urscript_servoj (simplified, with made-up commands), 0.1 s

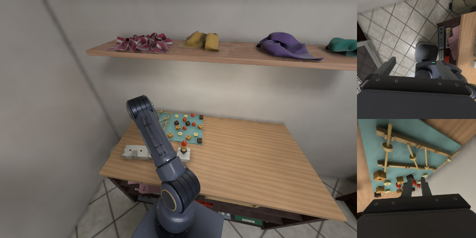R joints 19 53 -25 65 -47 58 -48, 463 -628 919, -28 -60 -75, 73 -64 25, 22. L joints -12 3 6 77 -20 105 13, 371 246 1284, 0 0 -100, 0 -100 0, 110. Torso joints 557. Base. Head -64 43. Camera 9 -75 1576, 32 -65 -69, -90 -44 0
right: servoj([0.3232, 0.9198, -0.4355, 1.1369, -0.8253, 1.0133, -0.8347])
right: rq_move(204)
left: servoj([-0.2064, 0.0460, 0.0967, 1.3524, -0.3496, 1.8353, 0.2265])
left: rq_move(0)
set_torso([0.557])
set_base([0.000, 0.000, 0.0000])
set_head([-1.1190, 0.7564])

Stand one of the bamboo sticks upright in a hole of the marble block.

right: servoj([0.4150, 1.0430, -0.4373, 0.9770, -0.8457, 0.9740, -0.9043])
set_base([0.000, 0.000, 0.0003])
